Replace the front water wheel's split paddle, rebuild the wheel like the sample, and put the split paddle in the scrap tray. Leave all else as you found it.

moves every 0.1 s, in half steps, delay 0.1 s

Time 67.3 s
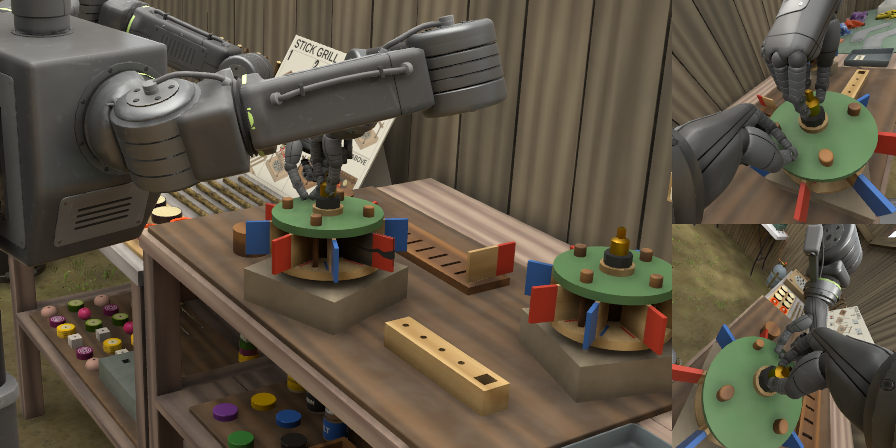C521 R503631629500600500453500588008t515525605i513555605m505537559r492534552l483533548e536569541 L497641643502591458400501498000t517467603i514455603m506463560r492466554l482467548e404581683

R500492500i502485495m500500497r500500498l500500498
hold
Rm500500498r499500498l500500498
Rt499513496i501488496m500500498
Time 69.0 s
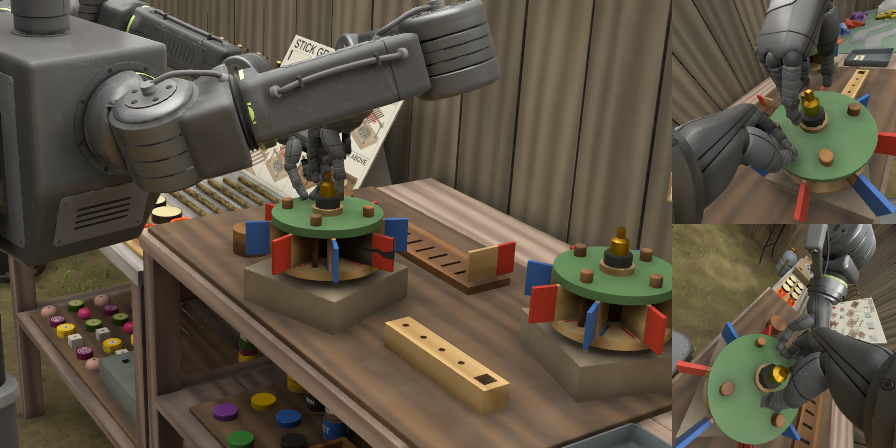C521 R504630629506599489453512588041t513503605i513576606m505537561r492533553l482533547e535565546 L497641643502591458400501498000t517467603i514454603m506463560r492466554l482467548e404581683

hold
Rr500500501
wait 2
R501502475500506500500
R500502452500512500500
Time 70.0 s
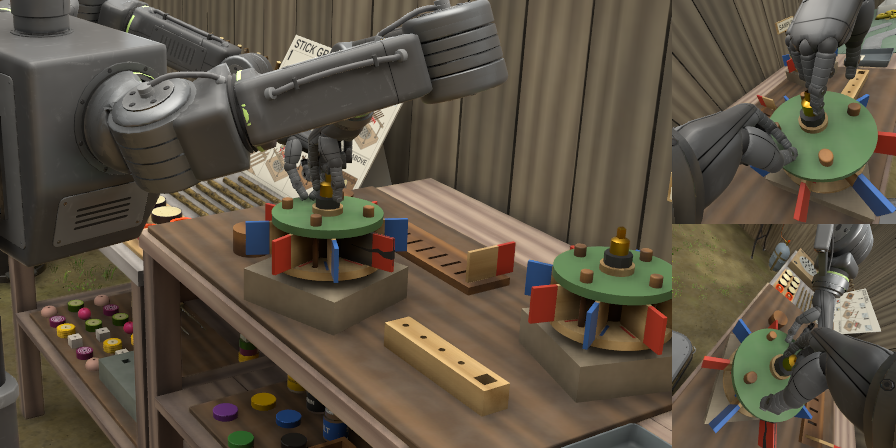C521 R504630619505599489464512592043t513502605i513577606m505537562r491534555l482533550e536563536 L497641643502591458400501498000t517467603i514454603m506463560r492466554l482467548e404581683

R523500483500518500500
R529500494500518500500
R530500508500520500500i498499499
R527500520500520500500i498501499
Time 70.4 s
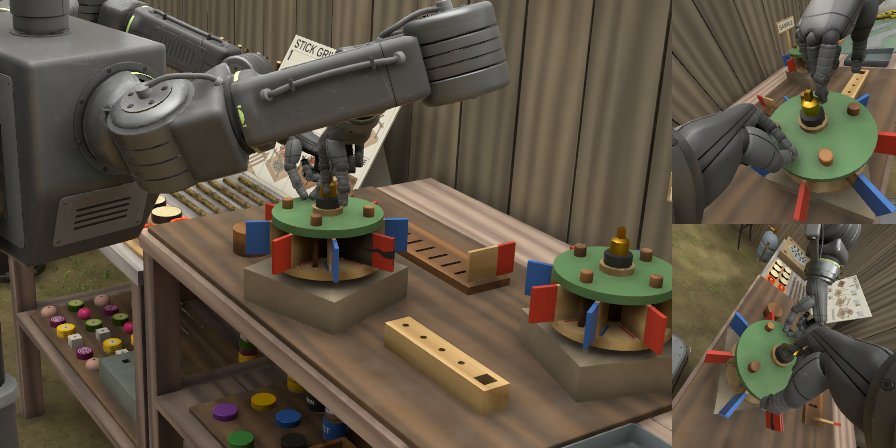C521 R507630617504599489472512595041t513502605i514575606m505537562r491534555l482533550e536563533 L497641643502591458400501498000t517467603i514454603m506463560r492466554l482467548e405581683

R513500530500520500500
R494500534498520499500i499504499e491480539
R476500530500518500500e488478544
R466500520500518500500i500503500
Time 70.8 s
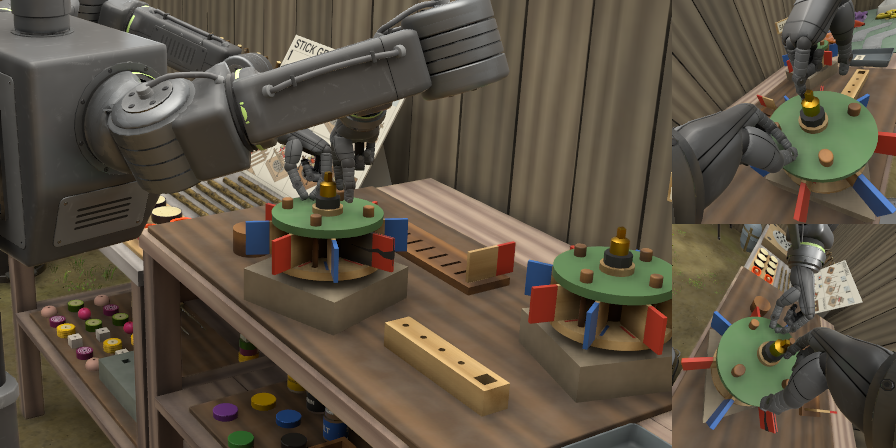C521 R509630622502599488484512598042t513502605i512575605m505537562r491534555l482533550e535562536 L497641643502591458400501498000t517467603i514455603m506463560r492466554l482467548e404581683

R461500508500518500500i501502500
R463500497500518500500
R464500486500518500500i502498501
R474500478500518500500i502496501
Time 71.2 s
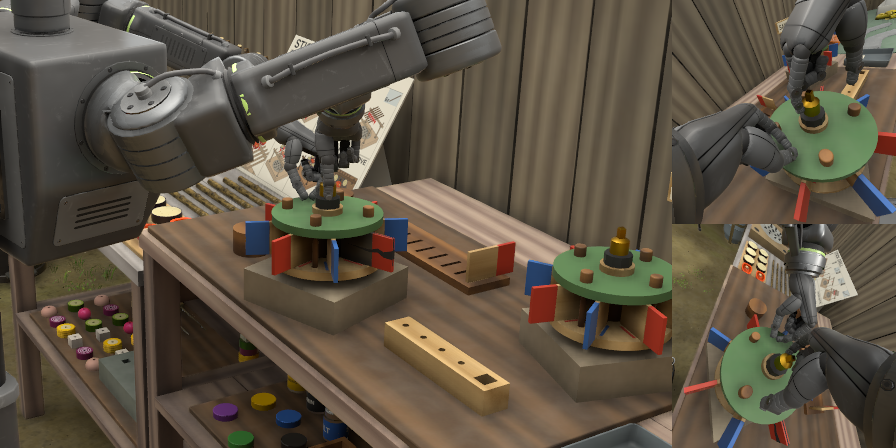C521 R503630623501599488495512599045t513502605i512581604m505537562r491534555l482533550e533558541 L497641643502591458400501498000t517467603i514455603m506463560r492466554l482467548e405581683

R484500472500520500500i501495501
R494500471500520500500i500494501
R505500471500520500500i499494501
R516500477500518500500e501496478
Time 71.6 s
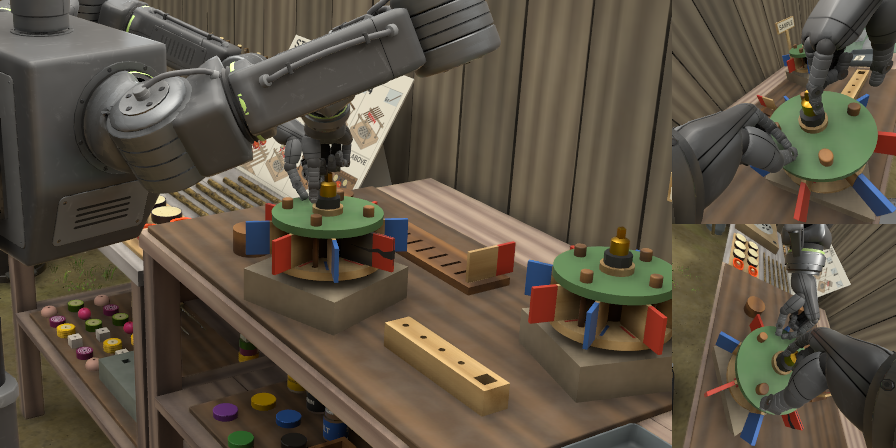C521 R500630619500599488507512599043t513502605i514577605m505537562r491534555l482533550e533557540 L497641643502591458400501498000t517467603i514454603m506463560r492466554l482467548e405581683

R527500485500518500500e499494481
R532500497500518500500e501500491
R527500513500520500500i500502500e499500506
R519500527500520500500e498500524
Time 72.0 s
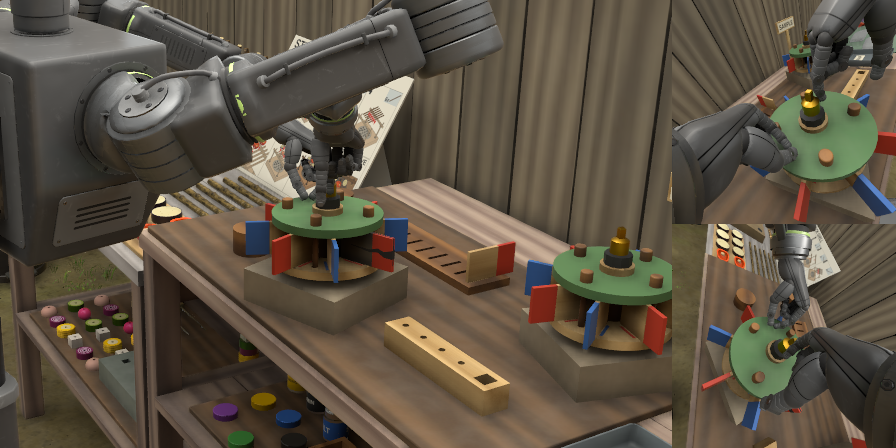C521 R504630617498599488518512598041t513502605i513574606m505537562r491534555l482533550e533556536 L497641643502591458400501498000t517467603i514454603m506463560r492466554l482467548e404581683

R503500534500518500500e493496540
R488500537500518500500i500503499e491492548
R474500529500518500500i500503499
R463500520500518500500i501503499
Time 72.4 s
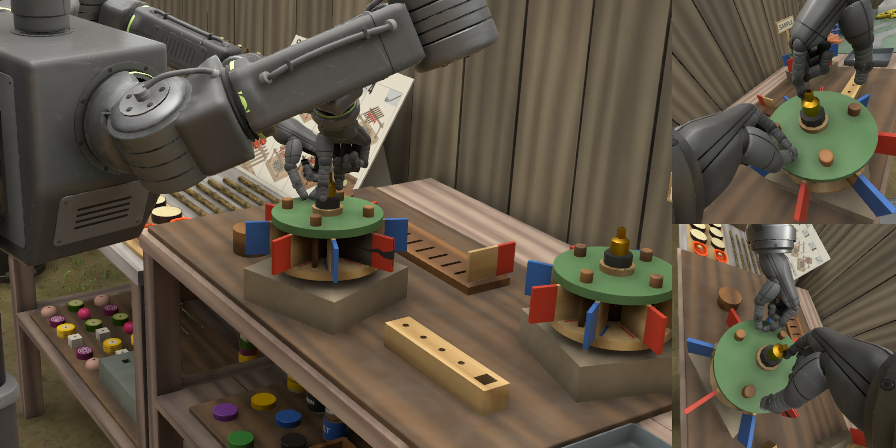C521 R505630622497599488529512595042t513502605i511576605m505537562r491534555l482533550e532556542 L497641643502591458400501498000t517467603i514455603m506463560r492466554l482467548e405581683

R461500508500518500500
R463500497500518500500i502498501
R469500487500518500500i502496501
R475500479500518500500i501494501
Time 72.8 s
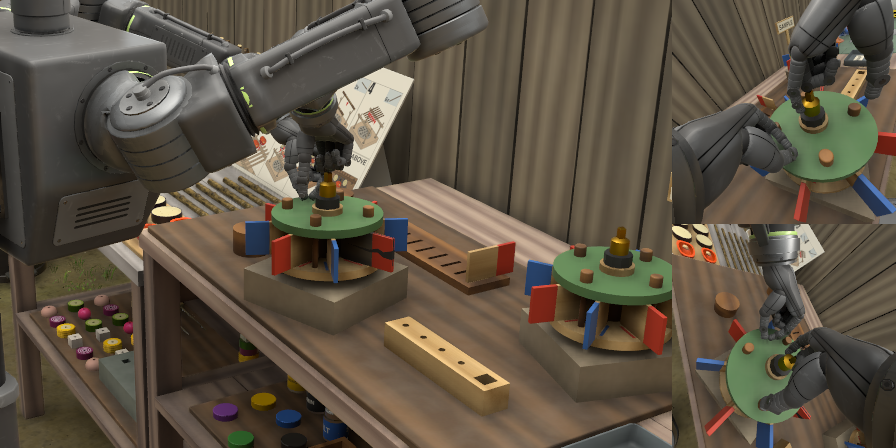C521 R498630624495599489540512591045t513502605i513582604m505537562r491534555l482533550e530554548 L497641643502591458400501498000t517467603i514455603m506463560r492466554l482467548e405581683

R485500473500518500500i500493501
R496500470500520500500i499493501
R510500474500520500500i498496501
R521502480500520500500i498498500
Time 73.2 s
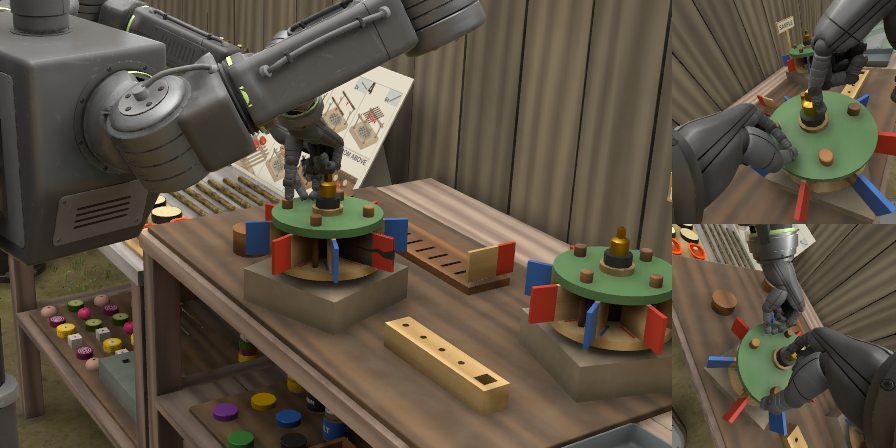C521 R496630620494599490550512586041t513502605i514574606m505537562r491534555l482533550e530553549 L497641643502591458400501498000t517467603i514454603m506463560r492466554l482467548e405581683

R530502492500518500500i499501500
R532502505500518500500i500502500e499498497
R525502521504518498500i500503500
R514502536508520493500
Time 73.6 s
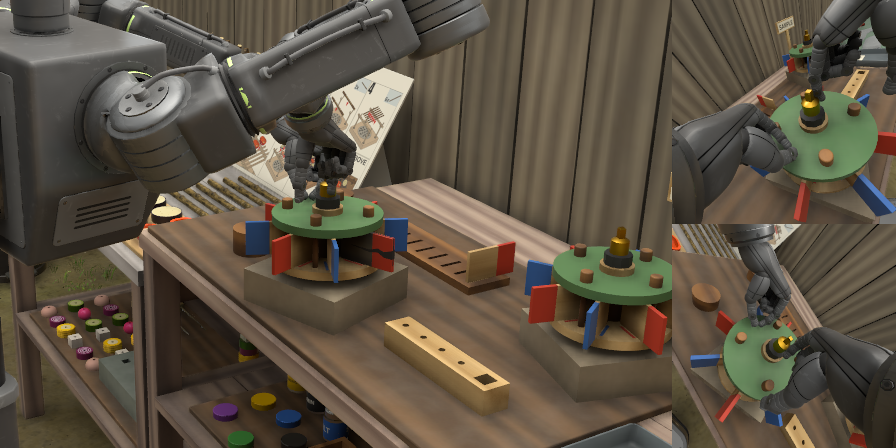C521 R501631618493599491559512580041t513502605i513575606m505537562r491534555l482533550e530554547 L497641643502591458400501498000t517467603i514455603m506463560r492466554l482467548e405581683

R510508552513518489500
R511512562515518486500
R509510549511512488500i501501499
Ri500500499
